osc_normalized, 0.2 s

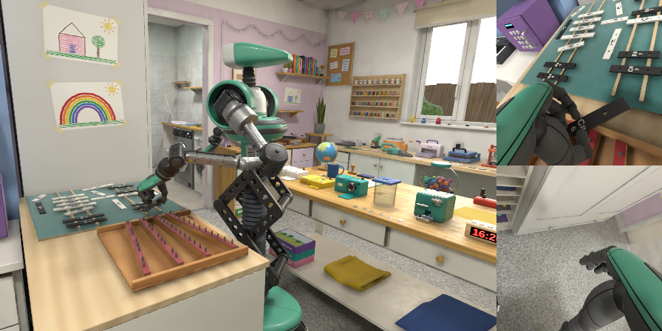R 316 -242 64, -24 -14 -96, 97 1 -24, 96, tips 15 -12 123, 21 106 124, 4 106 125, -13 107 122, -28 104 102. L 193 488 80, 4 -21 -98, -98 -18 -1, 8, tips 18 -30 107, 18 -62 108, 6 -45 63, -10 -43 56, -22 -42 51. Base. Camera -434 1376 442, 30 -93 -20, -95 -31 3

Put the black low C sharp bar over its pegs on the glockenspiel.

[0.000, 0.000, 0.000, 0.000, 0.000, 0.000, -1.00, 0.000, 0.000, 0.000, 0.000, 0.000, 0.000, 0.000, 0.000, 0.000, 0.000, 0.000, 0.000, 0.000, 0.000, 0.000, -0.075, 0.103, -0.001, 0.000, -0.007, 0.217, 1.00, 0.000, 0.000, 0.000, 0.000, 0.000, 0.000, 0.000, 0.000, 0.000, 0.000, 0.000, 0.000, 0.000, 0.000, 0.000, 0.000, 0.000, 0.000]
